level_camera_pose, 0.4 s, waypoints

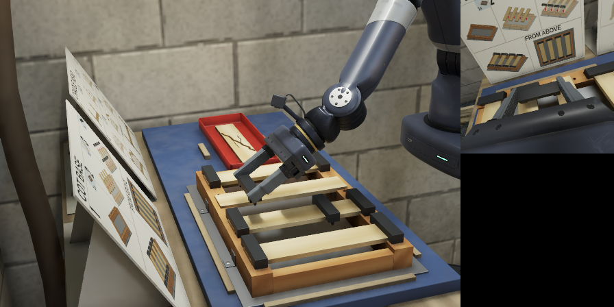R 15 489 999, -80 56 -21, -26 -1 96, 79. Base. Camera 617, -1 39 92, 100 4 0
R504622500420556479474499596079 B500500500

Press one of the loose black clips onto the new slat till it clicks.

R492627511420556478474500596068
